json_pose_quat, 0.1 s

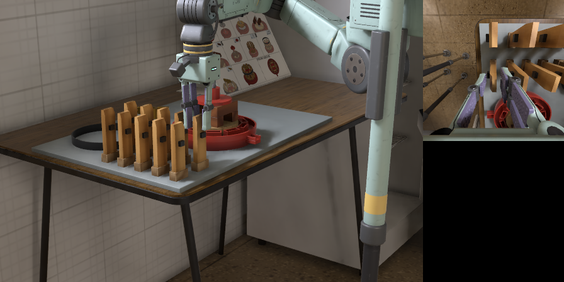R 467 302 126, 0 0 -100, 98 20 0, 28. Camera -679 1269 554, 72 -63 -30, -66 -75 -1
{"arm": {"position": [0.467, 0.302, 0.126], "rotation": [0.000, -0.633, -0.774, -0.001], "gripper": 0.028}}

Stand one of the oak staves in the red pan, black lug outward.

{"arm": {"position": [0.467, 0.302, 0.123], "rotation": [0.000, -0.634, -0.774, -0.003], "gripper": 0.000}}
